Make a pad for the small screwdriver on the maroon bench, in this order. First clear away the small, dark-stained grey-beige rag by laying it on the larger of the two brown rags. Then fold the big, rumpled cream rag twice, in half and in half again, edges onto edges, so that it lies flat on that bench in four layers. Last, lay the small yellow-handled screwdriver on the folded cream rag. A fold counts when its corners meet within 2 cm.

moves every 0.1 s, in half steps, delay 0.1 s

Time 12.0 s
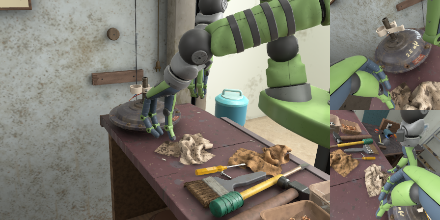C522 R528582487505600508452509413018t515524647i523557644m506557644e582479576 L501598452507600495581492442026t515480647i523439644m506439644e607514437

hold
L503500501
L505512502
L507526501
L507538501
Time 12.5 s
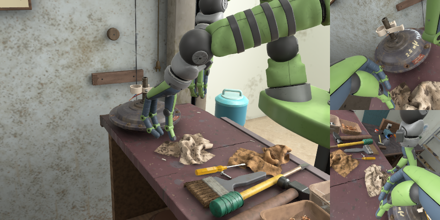C522 R528582487504600508452509413018t515524647i523557644m506557644e582479576 L502600452507600495581492442026t515480647i523439644m506439644e607514437

L504542500
L502536499
L503530501
hold
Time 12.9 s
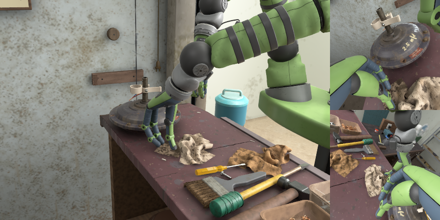C522 R528582487505600508452509413018t515524647i523557644m506557644e582479576 L502606452507600495581491442026t515480647i523439644m506439644e607516436

hold
hold
L503502501t500498500i500503500m500503500
R501498502 Lt500495500i500505500m500506500
Li500505500
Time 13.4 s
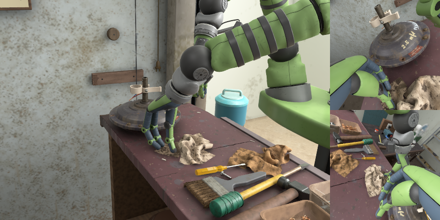C522 R528582487505600508452509413018t515524647i523557644m506557644e582479576 L502607452507600495581492442024t515479647i523441644m506440644e606516435

Lt500495500i500505500m500506500
Lt500496500i500505500m500506500
Lt500496500i500505500m500506500
Lt500495500i500505500m500506500
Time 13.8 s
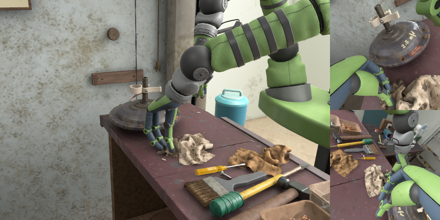C522 R528582487505600508452509413018t515524647i523557644m506557644e582479576 L502607452507600495581492442012t515475647i523448644m506448644e606516435

Li500505500m500506500
Lt500495500i500505500m500506500
Li500505500m500506500
Lt500495500i500505500
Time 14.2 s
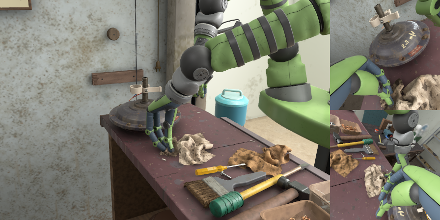C522 R528582487504600508452509413018t515524647i523557644m506557644e582479576 L502607452507600495581491442002t515472646i523454644m506456644e606516435

Li500505500
Lm500502499
Lt500499500i500501499
Lt500494500i499503498m500503498
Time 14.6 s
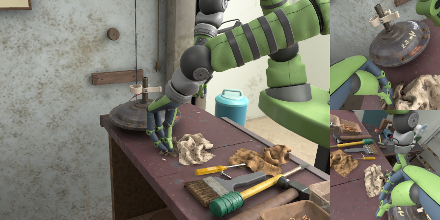C522 R528582487505600508452509413018t515524647i523557644m506557644e582479576 L502607452507600495581491442000t515472646i523458644m506458644e606516435

Lt500492500i498505497m500504498
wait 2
L501498502i499504498
L503482501
L503462501
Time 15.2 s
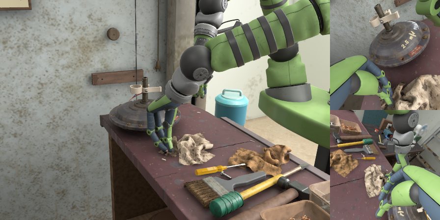C522 R528582487505600508452509413018t515524647i523557644m506557644e582479576 L502607452507600495581491442000t515472646i523458644m506459644e606516435

L509436500
L517420498
L525418496
L529428494
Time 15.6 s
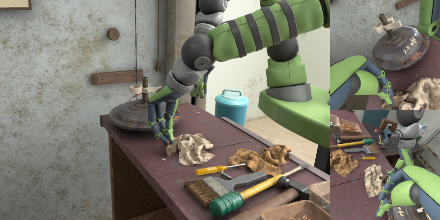C522 R528582487505600508452509413018t515524647i523557644m506557644e582479576 L503600452507600495581492442000t515472646i523458644m506459644e609513436

L529442494
L525456496
hold
L509486500
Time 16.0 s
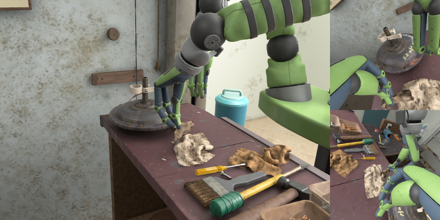C522 R528582487505600508452509413018t515524647i523557644m506557644e582479576 L507589450507600495581492442000t515472646i523458644m506459644e614507436

hold
hold
hold
hold
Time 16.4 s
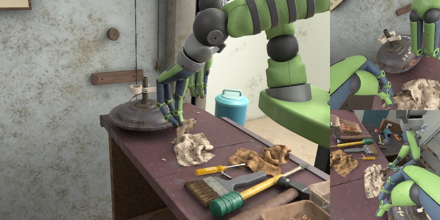C522 R528582487505600508452509413018t515524647i523557644m506557644e582479576 L508588450507600495581492442000t515472646i523458644m506459644e615506436

hold
hold
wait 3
R502506495 L523498497500496500500
R501514488500502500500 L549496490500490500500
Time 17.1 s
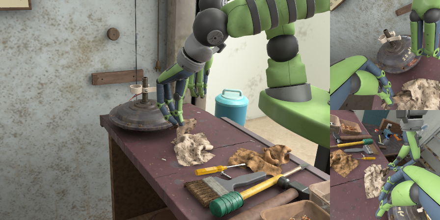C522 R528582487505600508452509413018t515524647i523557644m506557644e582479576 L508588450507600495581492442000t515472646i523458644m506459644e615506436

R500524478500504500500 L582494480500480500500
R500530470 L608494473500474500500
R500538466501506502500 L623494468500470500500
R499540464 L632496467500470500500
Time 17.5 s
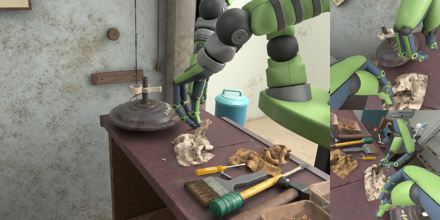C522 R528586483505600508451509413018t515524647i523557644m506557644e582480572 L521587447507600496587492451000t515472646i523458644m506459644e625499435

R498540462498506501500 L634494467500468500500
R498542462498506501500 L632498467500470500500
R499552467498506501500 L624514469499472498500
R499562471 L608536473499476498500
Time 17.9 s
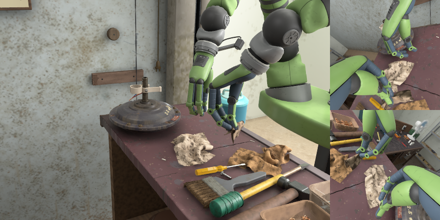C522 R527593477505600507448509415018t515524647i523557644m506557644e580483564 L542587441507600497594492467000t515472646i523458644m506459644e644489437

R499568480 L577558483499482498500
R499564489500502500500 L543568491
R501552497 L520562499
R501538502 L507548501
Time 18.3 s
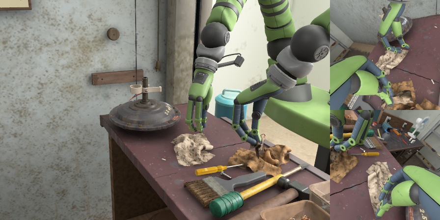C522 R527604474505600508447509416018t515524647i523557644m506558644e578488556 L554596438508600498597492476000t515471646i523458644m506459644e653485439

R502522504 L503528501
L501512502500500500500
Ri500501500
hold
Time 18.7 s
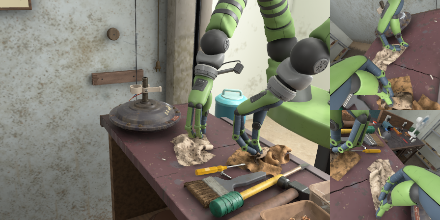C522 R527607473505600507446509416017t515524647i523556644m506558644e577489554 L555601438508600498597491476000t515471646i523458644m506459644e651487437

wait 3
Ri500502500 L500498504
Ri500502501
hold
Rt500500499 L499498503
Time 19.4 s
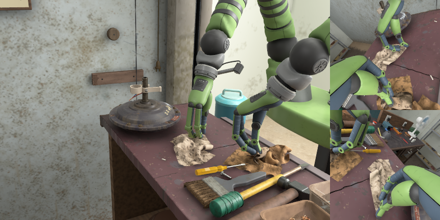C522 R527607473505600507446509416018t515524647i523557643m506558644e577489554 L555601438508600498597491476000t515471646i523458644m506459644e651487437

hold
Ri501502501
Rt500499500
Rt500498500
Rt500505499i500496500m500495500 Lt501493500i499502499m500502499
Lt500497500i500495499m500495499
Rt500505500i500495500m500495500 Lt500502500i501488500m500488499
Rt500505499i500496500m500495500 Lt500505500i501486500m499488499
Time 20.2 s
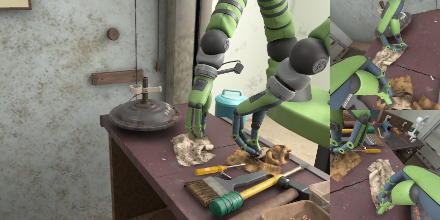C522 R527607473505600507446508416008t515531646i523554643m506554644e577489554 L555601438508600498597491476000t515471646i523457644m507457644e650487437

Rt500505499i500496500m500495500 Li500489501m500489500
Ri500496500m500495500
Rt500505499i500496500m500495500
Rt500505499i500495500m500495500
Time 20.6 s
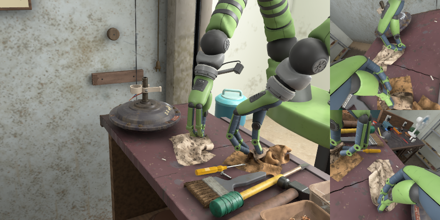C522 R527607474505600507446509416000t515536645i523549644m506548644e577489554 L555601438508600498597491476017t515475647i524443644m506443643e650487437

Rt499500500i500495500m500494499
Rt500502500i499499500m500498499
Rt500507499i498497498m500497498
Rt500510499i498496498m500497498
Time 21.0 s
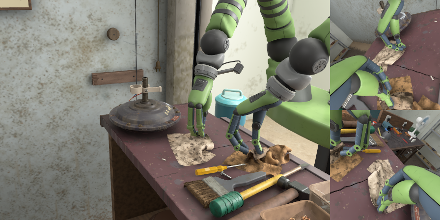C522 R527607473505600507446509416000t515535646i523546644m506546645e577489554 L555601438508600498597491476018t515475647i523442644m506443643e650487437

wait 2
R502490504 L499486503
R500472504 L497462504
R500452509 L479446516500508500500
R499432519 L448446534500520500500
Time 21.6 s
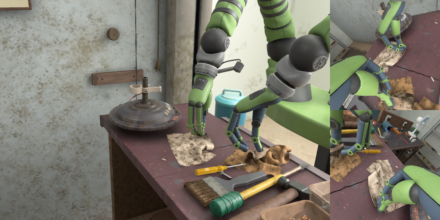C522 R527606474505600508446509416000t515536646i523546644m506546645e577489554 L554598438508600498597491476018t515475647i523442644m506443643e651487437

R498432526 L422466550500530500500
R497442529 L411490555500534500500
R498458526 L419504549500532500500
R499470521 L435510540500526500500
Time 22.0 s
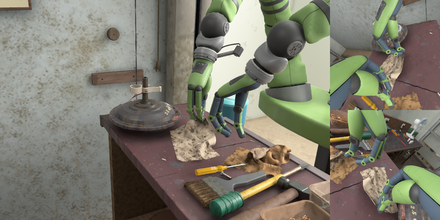C522 R526596477505600507446509416000t515536646i523546644m506546645e580485561 L542593446508600497592491462018t515475647i523442644m506443643e645489437

R501480515 L456508528500518500500
L475504517
hold
hold
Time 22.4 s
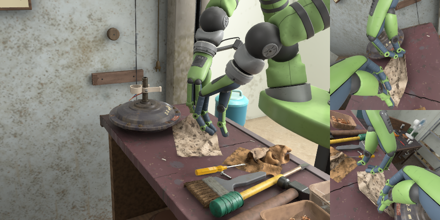C522 R526593479505600507446509416000t515536646i523546644m506546645e581483564 L535595450508600496587491452018t515475647i523442644m506443643e636494435

hold
L500516504501510502500
L498532505501520502500
L498552505500524500500
L498560505500520500500
